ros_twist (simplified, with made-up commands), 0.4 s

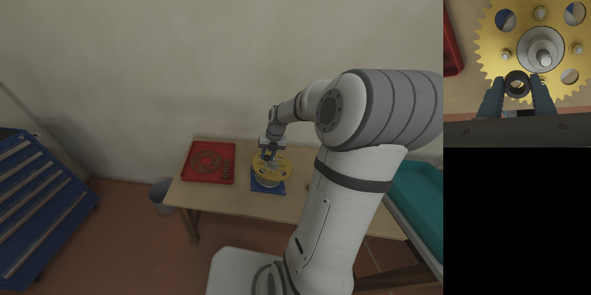R 528 37 199, 1 1 -100, 3 -100 -1, 31. Base. Head 10 42. Camera 6 165 703, 73 13 -67, 18 -98 0

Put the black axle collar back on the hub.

twist: {linear: {x: 0.043, y: -0.079, z: -0.004}, angular: {x: 0.00, y: 0.00, z: 0.00}}
gripper: {position: 0.000}
cmd_vel: {linear: {x: 0.000, y: 0.000}, angular: {z: 0.000}}
head: {pan: 0.00, tilt: 0.00}
